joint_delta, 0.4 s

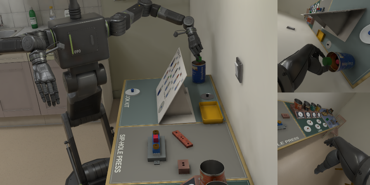R joints 111 56 -100 99 -102 69 -135, 536 -282 336, 0 1 -100, 100 0 0, 96, tips 15 -12 123, 21 106 124, 4 106 125, -13 107 122, -28 104 102. L joints 80 129 -102 89 142 -49 -114, 148 683 167, 27 33 -90, -77 64 0, 18, tips 15 -24 124, 16 -69 125, 6 -45 62, -10 -43 56, -22 -42 51. Torso joints 391. Base. Camera 1829 -467 925, -83 36 -43, 43 90 -8

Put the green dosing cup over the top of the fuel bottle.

L532496458488501513473485t501489497i501511497m500501501r500501500l500500500 B500500500
